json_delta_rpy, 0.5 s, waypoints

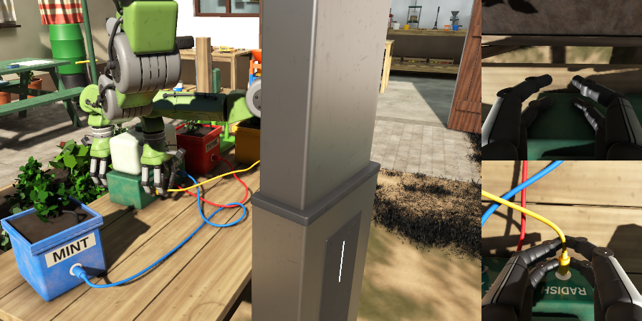R 383 -1 51, -4 -1 -100, -33 94 0, 0, tips 17 -2 144, 18 7 145, -18 16 146, -18 -10 144. L 562 50 42, -4 -1 -100, 26 -97 0, 27, tips 18 22 146, 18 -22 147, -18 -22 147, -18 21 147. Base. Camera -420 568 542, 61 -69 -38, -75 -66 -1

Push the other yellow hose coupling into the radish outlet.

{"right": {"position": {"x": 15.5, "y": 4.8, "z": 5.1}, "rotation": {"roll": 0.3, "pitch": -1.1, "yaw": -0.6}, "thumb": {"thumb_x": 1.1, "thumb_y": 39.1, "thumb_z": -35.9}, "index": {"index_x": 0.0, "index_y": -53.5, "index_z": -59.8}, "middle": {"middle_x": 0.0, "middle_y": -56.5, "middle_z": -53.7}, "ring": {"ring_x": 0.0, "ring_y": 51.7, "ring_z": -50.7}}, "left": {"position": {"x": -16.8, "y": -4.3, "z": -6.9}, "rotation": {"roll": -0.3, "pitch": 0.6, "yaw": 0.0}, "thumb": {"thumb_x": 0.0, "thumb_y": -0.1, "thumb_z": 0.0}, "index": {"index_x": 0.0, "index_y": 0.1, "index_z": 0.1}, "middle": {"middle_x": 0.0, "middle_y": 0.4, "middle_z": 0.2}, "ring": {"ring_x": 0.0, "ring_y": -0.3, "ring_z": 0.0}}, "base": {"forward": 0.0, "left": -0.1, "turn_left": 0.0}}
